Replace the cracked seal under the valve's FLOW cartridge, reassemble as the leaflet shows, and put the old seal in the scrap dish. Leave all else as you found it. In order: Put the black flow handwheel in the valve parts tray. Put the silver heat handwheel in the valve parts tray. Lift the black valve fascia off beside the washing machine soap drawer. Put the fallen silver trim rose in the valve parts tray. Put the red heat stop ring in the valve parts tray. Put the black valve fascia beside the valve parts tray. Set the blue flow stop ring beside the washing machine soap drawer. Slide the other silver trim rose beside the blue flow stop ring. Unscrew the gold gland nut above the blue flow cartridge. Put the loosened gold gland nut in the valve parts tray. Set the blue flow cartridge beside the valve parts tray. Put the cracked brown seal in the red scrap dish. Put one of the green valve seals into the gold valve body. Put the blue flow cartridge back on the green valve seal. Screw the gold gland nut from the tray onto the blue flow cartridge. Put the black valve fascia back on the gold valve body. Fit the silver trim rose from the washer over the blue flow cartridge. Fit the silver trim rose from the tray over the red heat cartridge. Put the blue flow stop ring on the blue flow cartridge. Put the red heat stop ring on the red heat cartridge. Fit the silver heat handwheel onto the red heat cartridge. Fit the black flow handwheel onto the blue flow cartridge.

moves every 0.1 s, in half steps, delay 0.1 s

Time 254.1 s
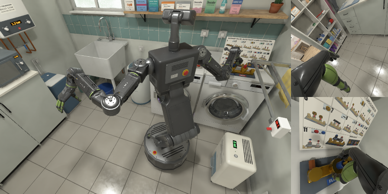C544 R709695556501600500583499556046t516516624i524577625m506577625r490542557l478541552e647670482 L372656401500600500579500561096t515512623i521394624m504394625r487393622l472396602e450628370

R500500500500460502500t500532491r500502499l500501500
hold
hold
hold
R503496506t500517497i499491499m500491498
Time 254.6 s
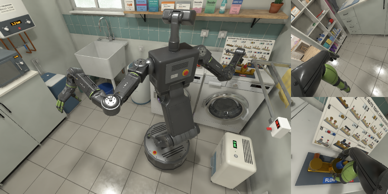C544 R709695557500600501567499575046t516516624i524577625m506577625r490543556l478542551e648669481 L372656401500600500579500561096t515512623i521394624m504394625r487393622l472396602e450628370

R508494513t501500500i500500501m500499500
R510494517t500499500i500503500m500503500
R514494516t500499500i500506500m500506500
R531496508t499495499i500511499m500511500r500499502l500499501
R546496502t498496500i500510500m500510500r500498506l501498505
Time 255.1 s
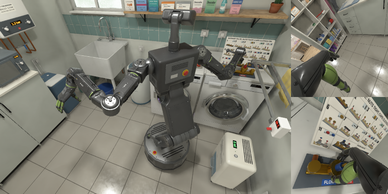C544 R711694558500600500567500574059t517506625i525580626m506579625r490543556l478542551e649667483 L372656401500600500579500561096t515512623i521394624m504394625r487393622l472396602e450628370

R551496510t497501500r500499504l500499503
R549496526t498504500i499502500r500497504l501498503
R533498544t500507501r500498504l501498503
R513498556t503507501
R491496555t506507501
